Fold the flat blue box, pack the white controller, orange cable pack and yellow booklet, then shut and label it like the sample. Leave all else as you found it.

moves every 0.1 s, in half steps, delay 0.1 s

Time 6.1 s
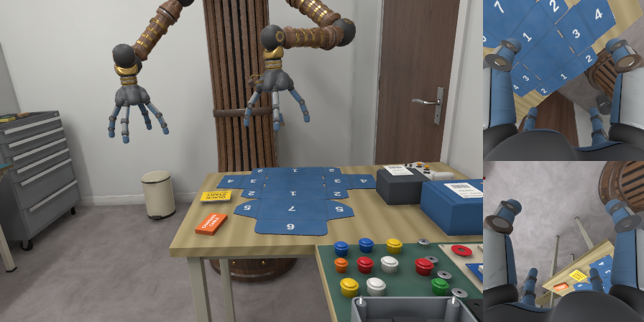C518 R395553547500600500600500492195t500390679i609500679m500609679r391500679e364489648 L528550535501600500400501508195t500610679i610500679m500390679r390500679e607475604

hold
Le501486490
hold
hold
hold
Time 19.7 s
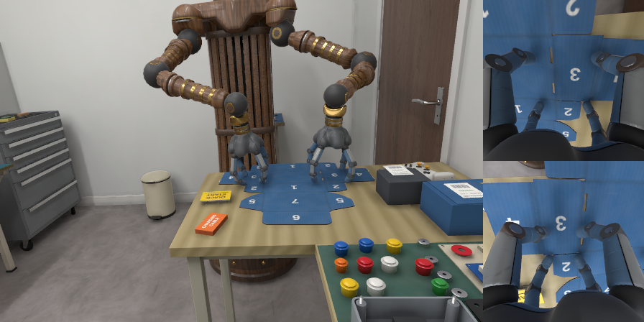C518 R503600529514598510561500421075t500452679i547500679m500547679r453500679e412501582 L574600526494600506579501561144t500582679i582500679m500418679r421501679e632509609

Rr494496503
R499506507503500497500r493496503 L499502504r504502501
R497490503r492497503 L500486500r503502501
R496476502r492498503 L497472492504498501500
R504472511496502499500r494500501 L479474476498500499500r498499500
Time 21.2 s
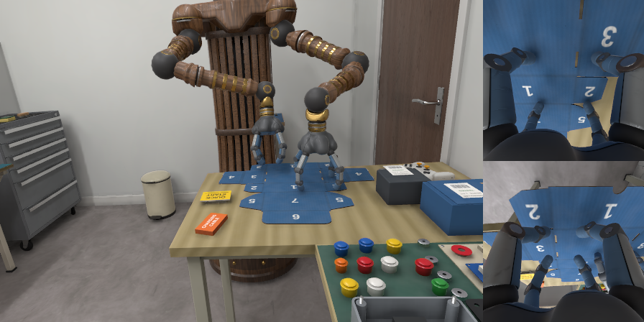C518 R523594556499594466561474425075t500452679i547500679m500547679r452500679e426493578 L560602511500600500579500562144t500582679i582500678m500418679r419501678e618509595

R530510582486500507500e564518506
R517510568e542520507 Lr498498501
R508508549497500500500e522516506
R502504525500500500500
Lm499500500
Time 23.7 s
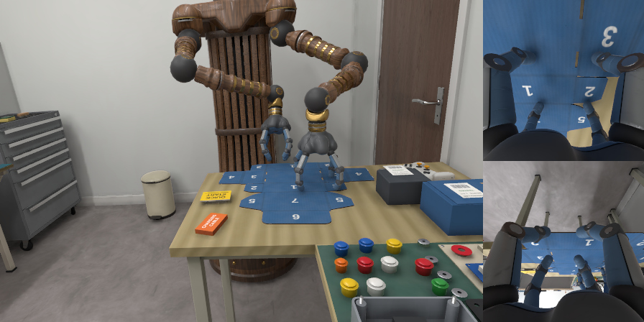C518 R530597576494589455562468429075t500452679i547500679m500547679r452500679e441498579 L560602511500600499578501562144t500582678i582501678m500418679r419501678e618509595

hold
R498504499 L499542504i498498503
R497522497 L499532504m500501500
R495538493 L499524504r491494501
R494532479e497510503 L499522504
R494514471e496498499 Lr491494501
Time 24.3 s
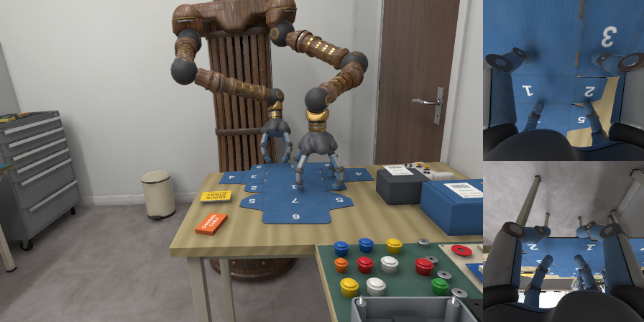C518 R530602575494589455563468429075t500452679i547500679m500547679r452500679e441501580 L560601511500600500578500562144t500582678i582500679m500418679r419500678e618509595

R494486473e491486495 Li498498501
R494460476e487474491
R494440471503500500500e481462489
R495430461507500498500t500503499e474456488
R492432442511500496500e468452488 Li500500501
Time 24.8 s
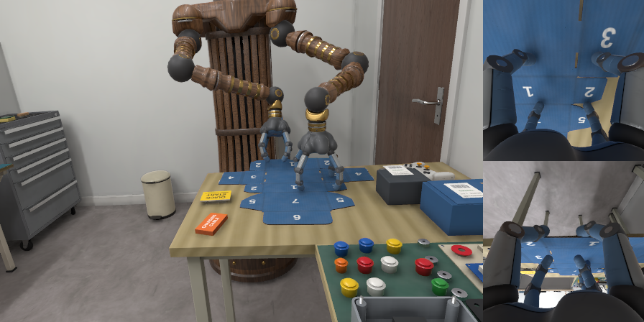C518 R529596568494590456562469428078t500449680i548499679m500547679r452500679e438496578 L560601512500600500578500562144t500582678i580498679m500419679r417499679e618509595

R490444430515500498500t500505498i499502499 Li501501501
R487462417517500499500
R487482412515500498500t500504499i498503499 Li502502500
R487502414515500498500e489500501 Lr494496500
R489516424514500496500e499506502
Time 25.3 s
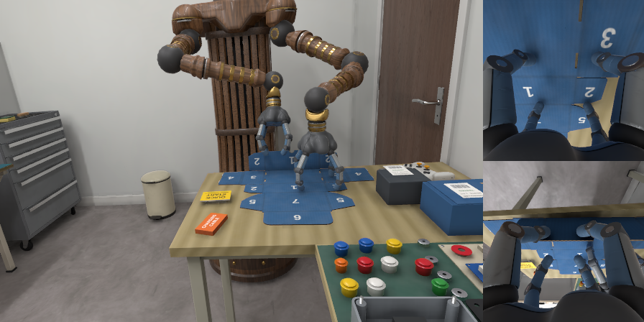C518 R526584549496595469562478425076t500452679i549499679m500547679r452500679e430488576 L560601511500600500578500562144t500582678i580498679m500419679r417499679e618509595

R492520445510500498500i496503500 Li503502501
R493518465504502498500t500501500i495504499 Li503503501m500499500
R497518476501502498500t500498501 Lr494496500
R496518480503500500500i495504499
R495514485i495506499 Li504504501r495496500
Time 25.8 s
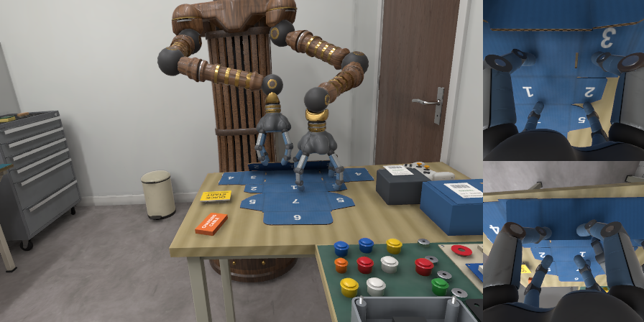C518 R525589537498598478562484423073t500454679i550498679m500547679r452500679e430491577 L560601511500600500578500563144t500582678i580498678m500418679r417499679e618509595

R494510489i494507499
Rt500498500
Ri494508499 L499522504500504500500i505505501
Lt500500501r496497501
R494506495t500498501i493509500 Li506505502
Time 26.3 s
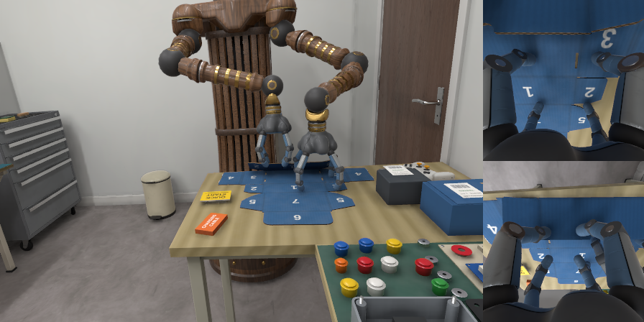C518 R525590536498598481562486423075t500453678i550497678m500547679r452500679e431492577 L559601511500600500578500563144t500582678i580499679m500418679r417499679e618509595

R496492507492502501500i493510499
R500476524487502502500i492510499 Li506505501r496497501
R505458546486502504500t500501500e498468493
R507448565486502504500e501464493 L499520507i506505500
R501450575490502502500i498502500e494470495 L501506508
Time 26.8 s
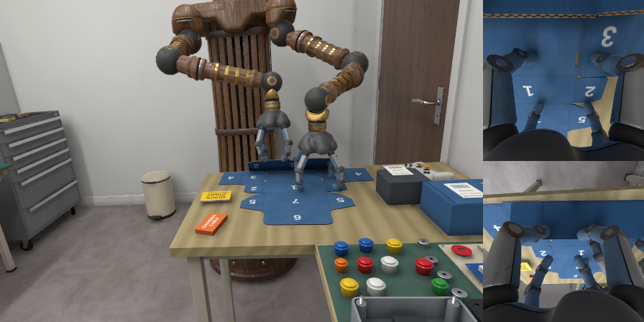C518 R525584541497597474562481424076t500451679i544506678m500547679r452500679e429488576 L559601511500600500578500563144t500582679i581500679m500418679r418501679e618509595

R490460581497504500500i500502500e486482498 L502488510r495495500
R466478582508506499500i503495501e463498502 L514480520i503502500
R445494582521506497500i505493501e440512508 L529480536i498497499r502501499
R435504581527506497500i504494501e427522513 L548488555i496496499r504503499
R436504579528506495500i503497500e427520516 L558494564r504503500
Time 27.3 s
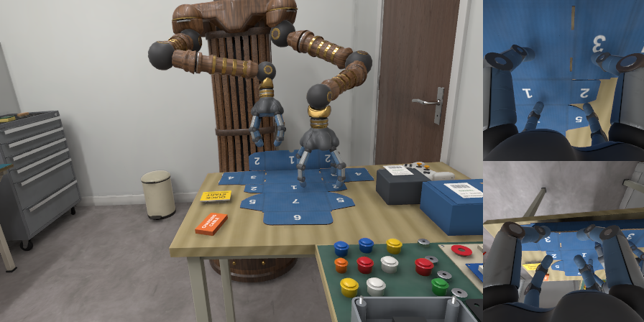C518 R519577562497597477559483421076t500452679i545503679m500547679r452500679e420484576 L563599515500600500579500562144t500582679i586504679m500418679r414497679e623508599

R439508576527506497500 L553500557
R444514568524506497500 L540502543i499499500r501501500
R459526547518504497500 L520502523
R478532526511502499500
R491524513 L499500502
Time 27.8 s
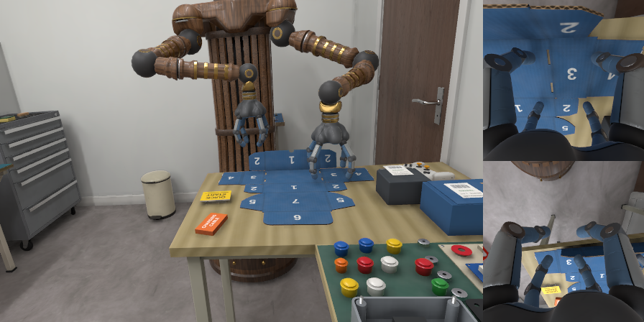C518 R505580580500600497555498416076t500452679i548500679m500547679r452500679e402491581 L575598528499600499579501561144t500582679i582500679m500418679r418500679e635508612

hold
hold
hold
hold
hold
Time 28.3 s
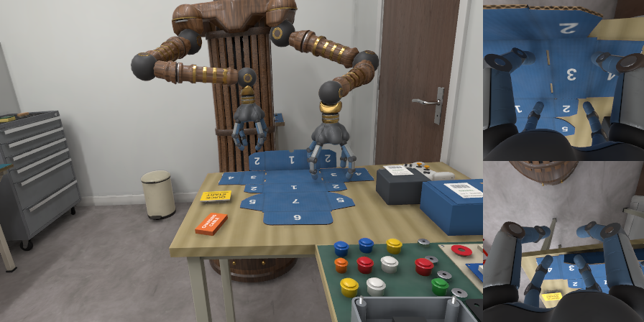C518 R504583581500600500554500416076t500452679i548500679m500547679r452500679e401493582 L575598528500600500579500561144t500582679i582500679m500418679r419500679e635508612

hold
R497500503
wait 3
R494514500 L498508514500498500500e500502500
R490526494500498500500 L500518524
R483524483e492502503 L500524518500498500500
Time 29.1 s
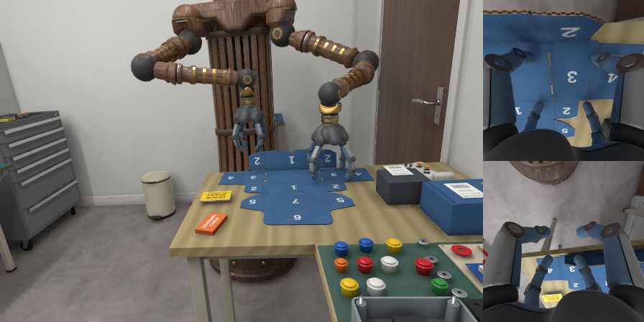C518 R503585581500600500555500416076t500452679i548500679m500547679r452500679e401494582 L575600530500600500578500562144t500582679i582500679m500418679r418500679e635508612

R479514469 L498526509
R478506452500504500500 L496522505
R483502437500510500500
R498504432500518500500 Li500500501m500501501
R517506432502522501500m496502500e529504491 Lt500499499
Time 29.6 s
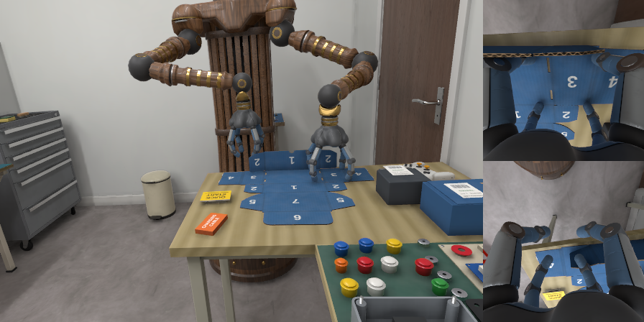C518 R499587569501600499551499414074t500452679i548500679m503546679r452500679e398494583 L575602531500600500578500563145t500582679i582500678m500418678r418500678e635509613

R534504442502522501500m495503500e550504485 Li500500501r500500501
R548500451502522501500m497504501e559504485
R546498471500522500500 Lm499499500
R542498486497522500500m501504501 Lt500500501r500500502
R540498497497524500500 L498522506i500499502
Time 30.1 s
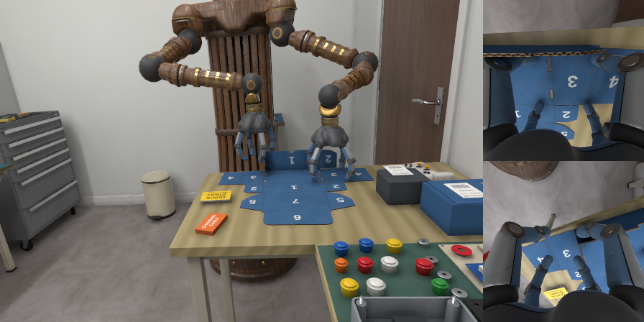C518 R509588556500600500532500405076t500452679i548500679m497548679r452500679e409495580 L575602531499600499578501563143t500581678i582500678m500419679r418500678e635510614

R540498500500524500500m502502500 Lt500501501
R537498503500524500500m503501500 Lt500501500m499499500
R533500505498524499500e530504497 Lm500499500r500499502
R532498506498524499500m503500500e527502497
R527498508500524500500e525506498
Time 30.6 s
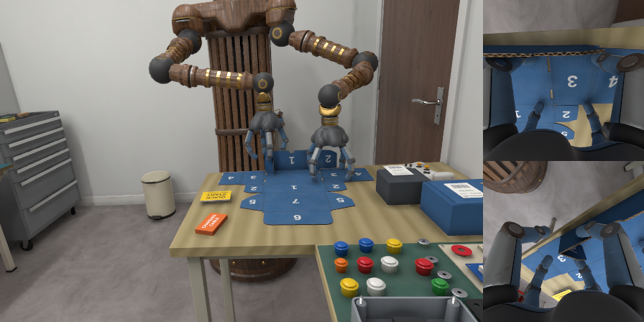C518 R520588557500600500509500400078t500452679i548499679m499549679r452500679e419498579 L575601531500600500578501563144t500582679i582500679m500418679r419500679e635509614

R525498508500524500500i500502500m503500500e521508500
R523498507498524499500m502499500e518508500
R523500507498524499500m502499500e520510501
R522500508500524500500e520510501 Lr499500501
R519500509500524500500m502498500e517508502
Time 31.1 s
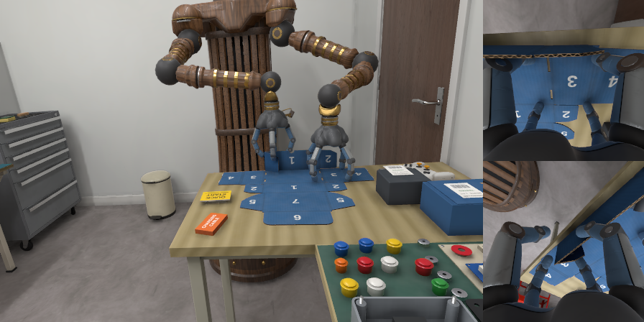C518 R527588559500600500485500401078t500452679i547499679m500549679r452500679e426499579 L575601531500600500578500563144t500582679i582500679m500418679r419500679e635509614

R518500507500524500500i501503501e517508502 Li501500501
R518500507500524500500m501498499e516510503 Lr499500500
R518500507498522499500m500497499e514508502
R514500505500518500500i506503501e513502501
R510500504500514500500i510503502
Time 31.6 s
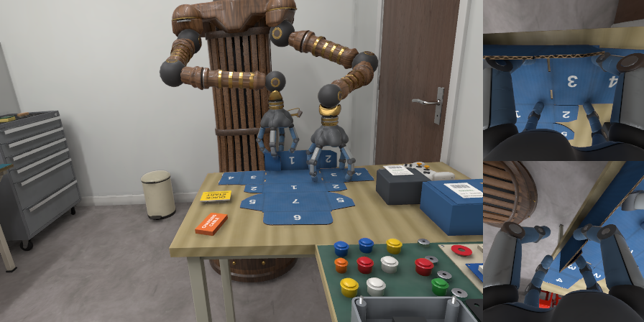C518 R531588561500600499464499407077t500452679i540499678m501549679r452500679e430501580 L575601531500600500578500563144t500582679i581500679m500418679r418500678e635510613

R509500502500512500500i513503502 Li501499501
R509500502500510500500i515503503
R510500501500510500500i517504503m499497499
R511500502500512500500i520504503
R510500501502512501500i522504503 Li502498500m501500500r499500502
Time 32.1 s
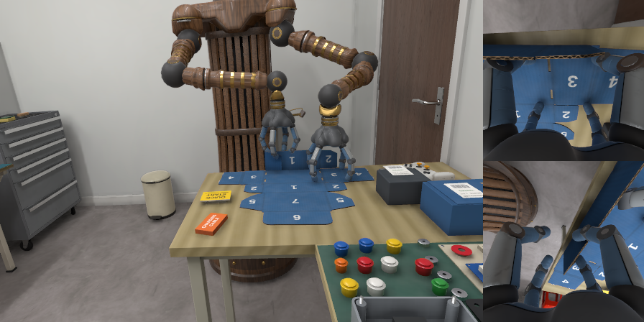C518 R533588563500600499454500411077t500452679i538499677m501549679r452500679e431502580 L575601531499600500578500563144t500582679i581501679m500418679r418500678e635510613

R510500501502510501500i524504504m498496499
R505500497i522507503m498493499
R500502494500500500500i518509502m499491498
R497502495502498501500m500489498 Lm499500500
R497502495502498501500i515510502m501488497
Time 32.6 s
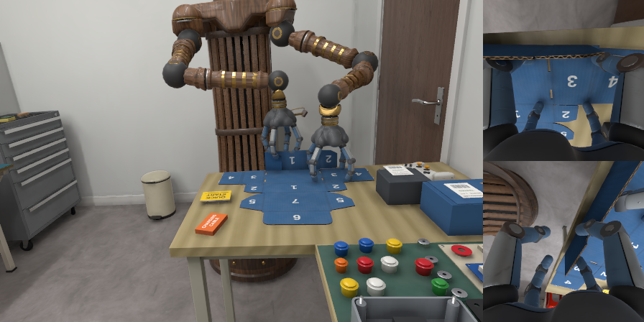C518 R534588563501600499451499413081t500452679i550496679m499553680r452500679e432503580 L575601530500600500578500563144t500582679i582501679m501418679r419500679e635509613

R497502495502498501500i513511502m500488497 Li502498500
R495502493502498501500i511512502m501488497
Ri510513501m501487497 Li501497500
R500502494502502501500i508513501
Ri507514500m501487496 Lr497500501
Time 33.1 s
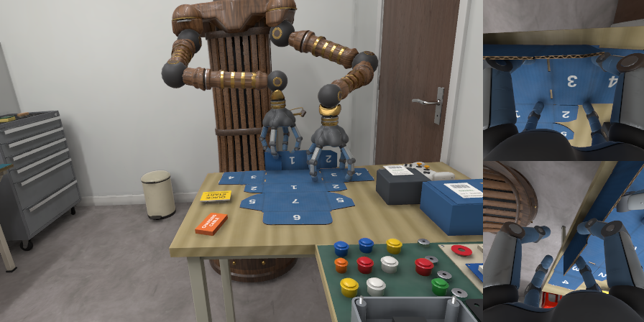C518 R534588563501600499455500411079t500452679i553496680m499550679r452500679e431503580 L575601530500600500578500563144t500582679i582500679m500418679r419500679e635509613

Ri506514500m502487496
R497502495502502501500t500503500i500509500m502493498r503500500 Lr497501501
R494500492502496501500t500509500i491505499m502497499r509500500
R488496489500488503500t500513500i487504499m501498499r512500500
R481494489500482503500t500506500i486503499r505500500e494484495 L496524507500500500500
